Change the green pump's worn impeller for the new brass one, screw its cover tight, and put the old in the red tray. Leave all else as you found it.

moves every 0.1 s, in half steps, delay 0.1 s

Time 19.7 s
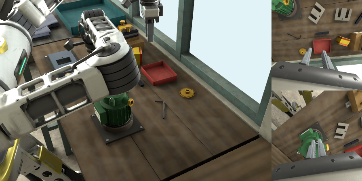C537 R470632432500600500478500598009e488572363 L510618483500600500488500599034e443565508

R498500501501386502500
R498500501500388500500
R498500501500388500500
R498500501500394500500
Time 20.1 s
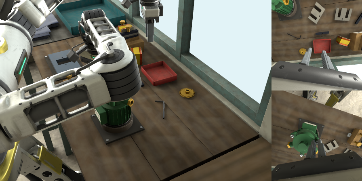C537 R470632432500600500412500548009e489576363 L510618483500600500488500599034e443565508

R498500501500434500500
R498500501500476500500
hold
hold
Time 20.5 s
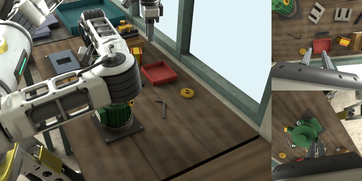C537 R470632432500600500400500499009e489577363 L510618483500600500488500599034e443565508

R500500500500550500510e499488498
R500500500500600500506
R500500500500618500500
R500500500500618500500
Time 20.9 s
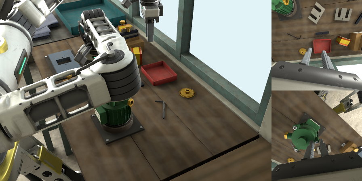C537 R470632432500600500406500534019e489575363 L510618483500600500488500599034e443565508

R500500500500618500500
R500500500500620500500
R500500500500620500500
R500500500502618499500
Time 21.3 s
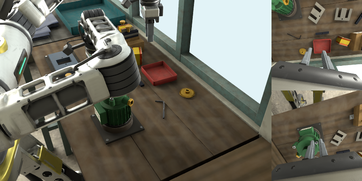C537 R470632432500600500467500594015e488573363 L510618483500600500488500599034e443565508

R500500500502618499500e494476499
R500500500500620500500
R500498500500620500500
R500498500500618500500
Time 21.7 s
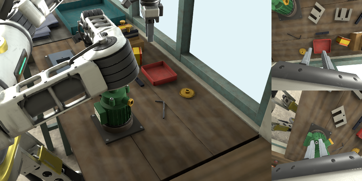C537 R470632432500600500553500585015e487568363 L510618483500600500488500599034e443565508

R500500500500618500500
R500500500500618500500
R500500500500618500500
R500500500500620500500e488470501
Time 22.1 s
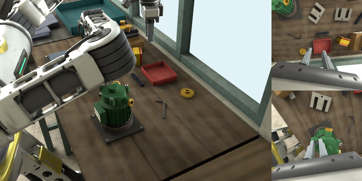C537 R470632433500600500599500513015e486564364 L510618483500600500488500599034e443565508

R500500500500620500500
R500500500500618500500
R500500500500618500500
R500500500500618500500
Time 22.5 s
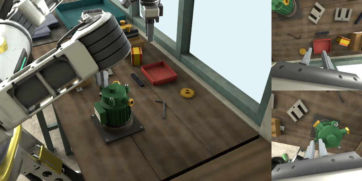C537 R470632432500600500573500431015e483558364 L510618483500600500488500599034e443564508

R500500500500618500500
R500500500500602500485
R500500500500520500500
R500500503500432500500
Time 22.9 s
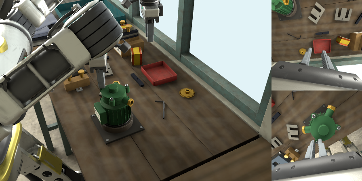C537 R470632432500600500497500400008e480552365 L510618483500600500488500599034e443564508

R498500501500390500500
R498500501500380500500
R498500501501378502500
R500500503501380502500e514526495
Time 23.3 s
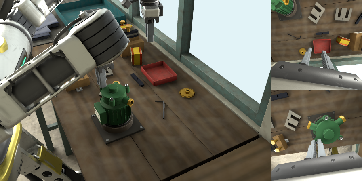C537 R470632432500600499559499419008e483557364 L510618483500600500488500599034e443565508

R500500503501380502500
R500500503500380500500
R498500501501382502500
R500500503501382502500
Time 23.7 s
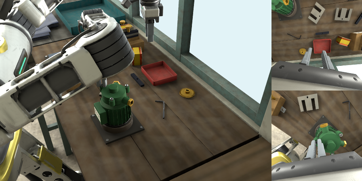C537 R470632432500600499600500495008e485563364 L510618483500600500488500599034e443565508

R500500503501380502500
R500500503501380502500
R500500503501380502500
R500500503503380500500
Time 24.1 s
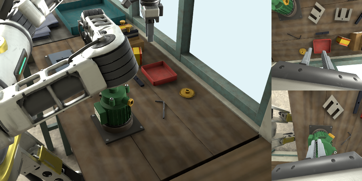C537 R470632432500600499567500574008e487568363 L510618483500600500488500599034e443565508

R500500503503380500500e505514496
R500500503500380500500
R500500503500382500500
R500500503500382500500
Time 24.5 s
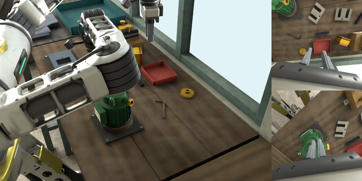C537 R470632432500600500484500599008e488572363 L510618483500600500488500599034e443565508

R500500503501380502500
R500500503501380502500
R500500503502380499500
R500500503502388499500
